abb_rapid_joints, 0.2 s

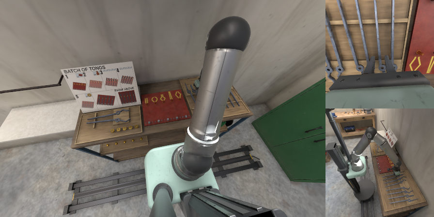R joints 18 32 -13 110 10 39 -40, 469 -228 60, 0 0 -100, -6 100 0, 28. Torso joints 508. Base. Camera 0 137 685, 52 -10 -85, -19 -98 0
MoveAbsJ [17.9,32.4,-12.5,109.5,10.2,39.3,-39.8], vmax, fine, tool0;
g_MoveTo 27.7;
Set_torso [508.1];
Set_base [0.0,0.0,0.0];

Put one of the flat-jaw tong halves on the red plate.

MoveAbsJ [18.3,34.3,-12.0,109.5,10.7,37.5,-40.1], vmax, fine, tool0;
